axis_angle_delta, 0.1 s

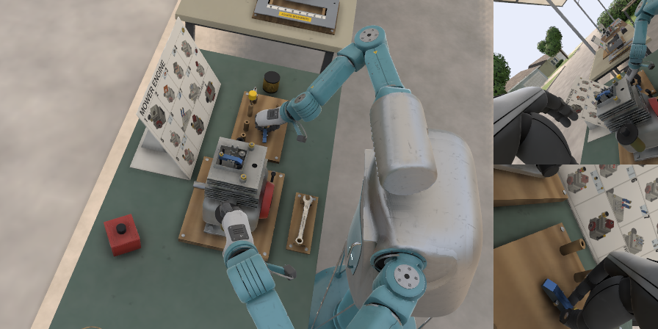R 444 -379 790, 2 -34 -94, 100 5 0, 0, tips 15 36 124, 16 58 125, 6 44 71. L 479 211 1127, 13 -32 -94, -35 87 -34, 82, tips 15 2 125, 21 -96 126, 4 -96 125. Base. Camera 459 779 2169, 1 -59 -81, -99 -14 9

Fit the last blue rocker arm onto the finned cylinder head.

right position: 0.0 0.0 1.7; thumb: 0.0 0.8 -0.2; index: 0.1 -0.9 -0.3; middle: 0.0 0.0 -0.2
left position: 0.0 0.0 0.0; thumb: 0.0 0.0 0.0; index: 0.0 0.0 0.0; middle: 0.0 -0.1 0.0
